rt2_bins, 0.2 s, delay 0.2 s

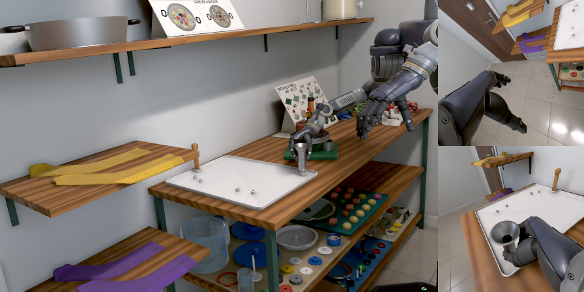R 410 -196 74, 3 71 -70, 100 -5 0, 12, tips 15 29 124, 16 67 125, 6 43 66, -9 40 58, -21 39 53. L 322 351 308, 0 0 -100, -100 0 0, 96, tips 15 12 123, 21 -106 124, 4 -106 125, -13 -107 122, -28 -104 102. Base. Camera 708 1270 567, 1 -96 -27, -100 2 -9

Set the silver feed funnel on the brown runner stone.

0 125 106 152 128 128 137 255 128 128 128 128 128 128 128 129 127 127 129 127 128 128 128 128 128 128 128 128 128 0 128 128 128 128 128 128 128 128 128 128 128 128 128 128 128 128 128 128
